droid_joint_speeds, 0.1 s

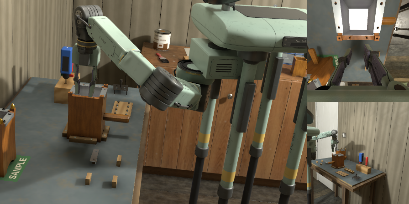R joints -60 109 61 114 60 106 41, 598 -17 225, 1 -1 -100, -97 26 -1, 34. Torso joints 619. Base. Camera 743 1423 816, -24 -89 -39, -97 21 10

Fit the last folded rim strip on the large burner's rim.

[-0.55, -0.22, 0.15, 0.34, 0.18, -0.16, 0.36, 0.72, 0.004, 0.000, 0.000, 0.00]
